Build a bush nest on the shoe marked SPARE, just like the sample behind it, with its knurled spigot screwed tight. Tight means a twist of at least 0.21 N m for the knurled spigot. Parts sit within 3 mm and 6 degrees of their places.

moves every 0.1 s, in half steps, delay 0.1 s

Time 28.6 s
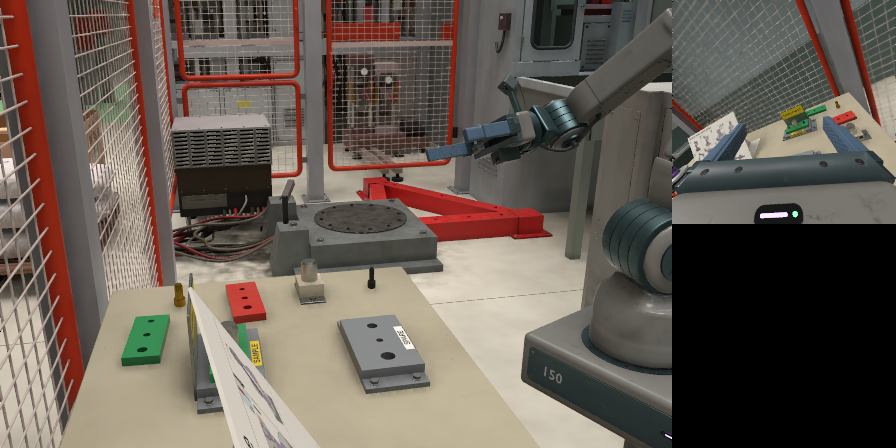C519 R540549494408508461467543584110e644490470

hold
R495494503505500497500
R488486509517502492482
R464500522527504482500
R437528540533506470477
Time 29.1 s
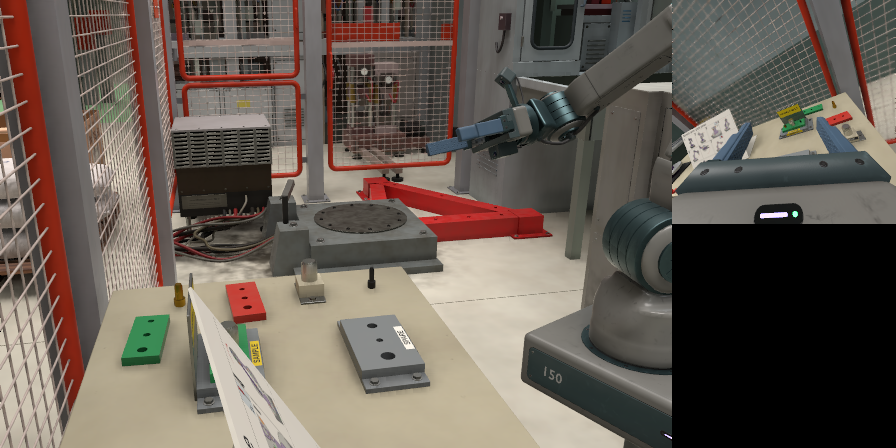C519 R539548495408514462470538587092e645490468

R413566553535504456500
R408592557536504447477
R415612553537504445500
R425622549535504443496
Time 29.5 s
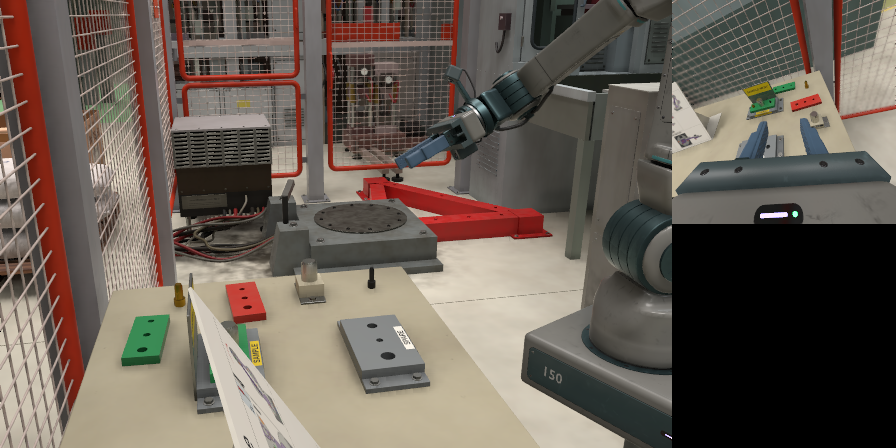C519 R522561505417549472481523595046e622484466

R441630541533500444500
R456634532529498447500
R474626522525496454500
R492610510521494465500
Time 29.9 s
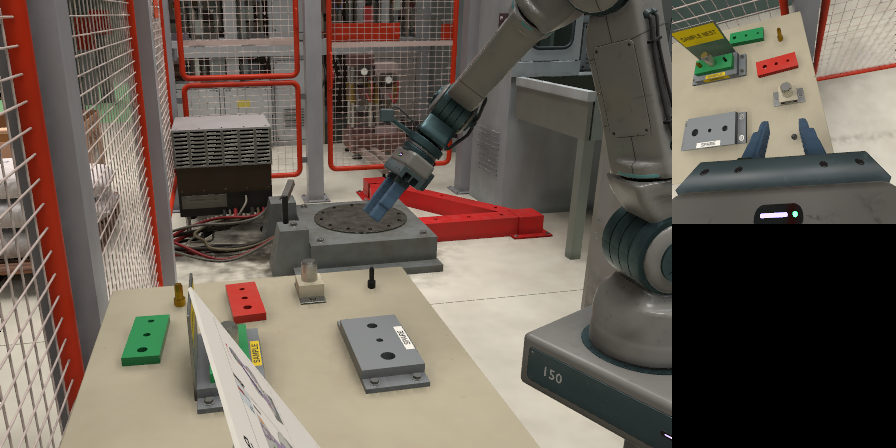C519 R511587513442580486486508599042e584486460

R503580503516492480500
R504550501510492492500
R502524502
R500510500
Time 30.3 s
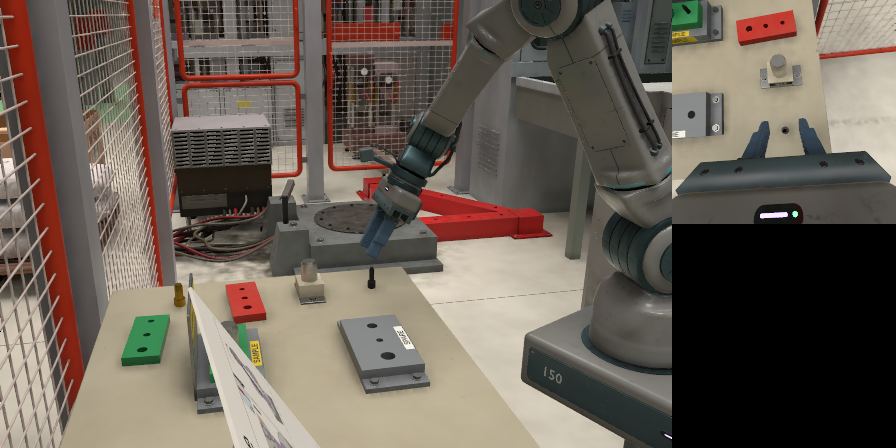C519 R511602514454588491482500598042e567492458

hold
R500500500
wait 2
R499488488
R498474474
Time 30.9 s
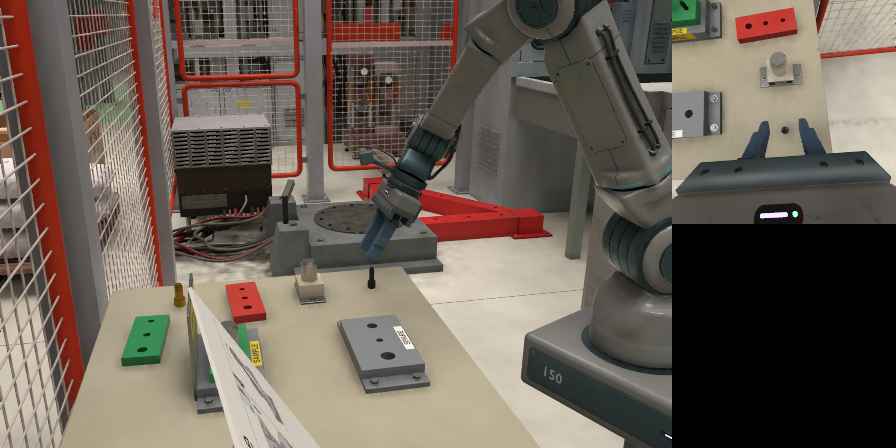C519 R511602514454588491482500598042e566493458

R496462446
R493464430
R495490440
R498522464
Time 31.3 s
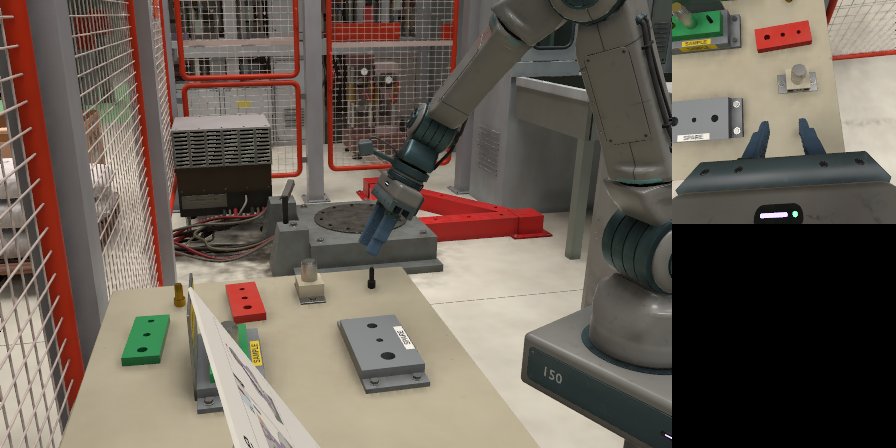C519 R510595503453588491482500598042e577488454

R499536486
R499530494
hold
R500506500
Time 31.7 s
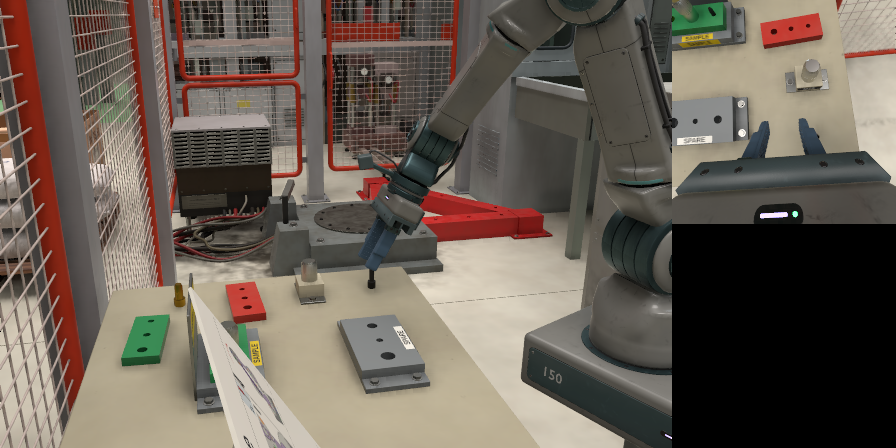C519 R510601500454588491482500598042e576489453

hold
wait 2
R501492512
R504484530
R508480556
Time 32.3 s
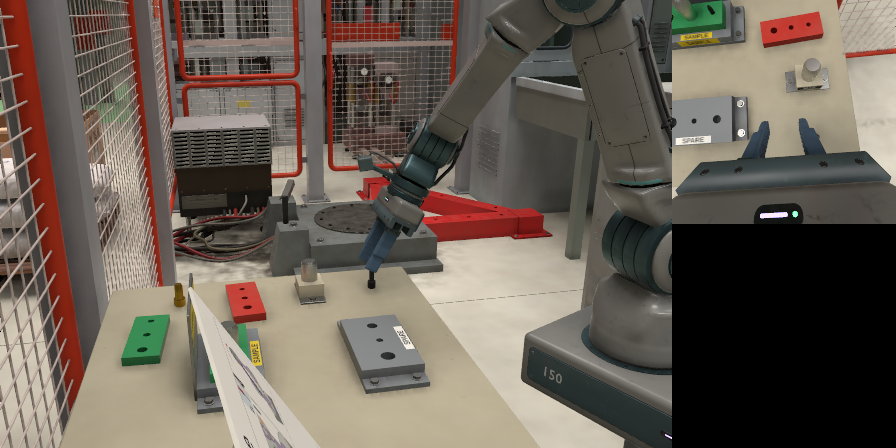C519 R510601500454588491482500598042e575489454

R509484570
R507506560
R506528536
R503534512
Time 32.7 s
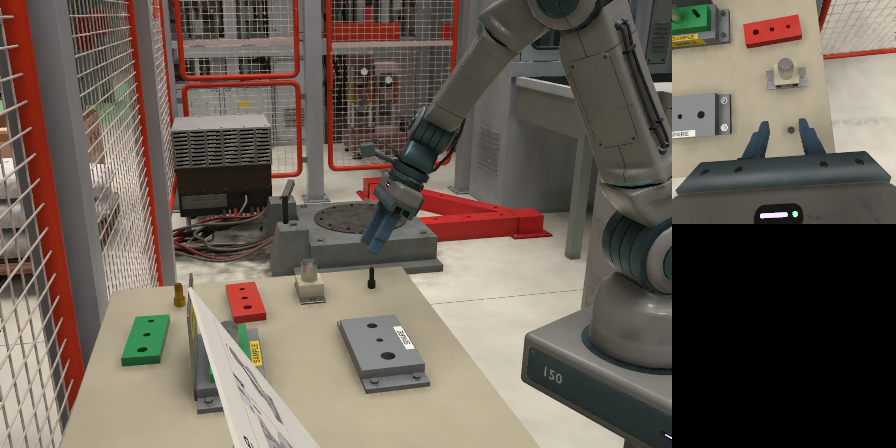C519 R511599512454588491482500598042e571491457

R501528504
R500514500
R500506500
hold
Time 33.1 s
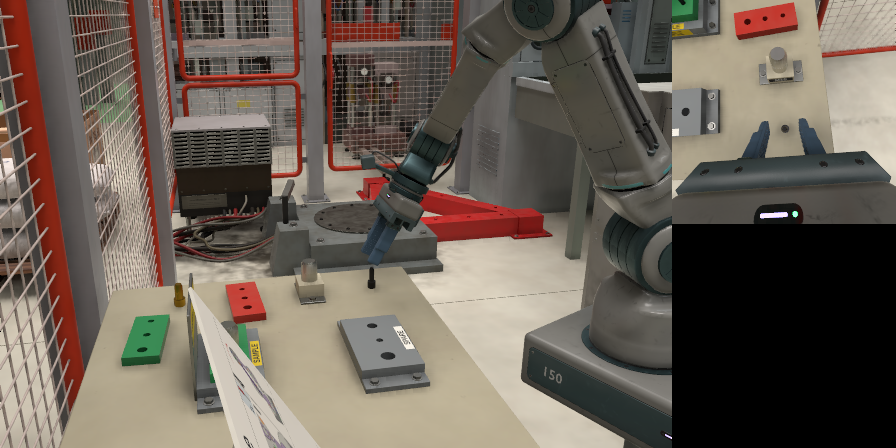C519 R512604514454588491482500598042e566493459

hold
hold
R500510500500500500494
R500522500500500500485
R498534500
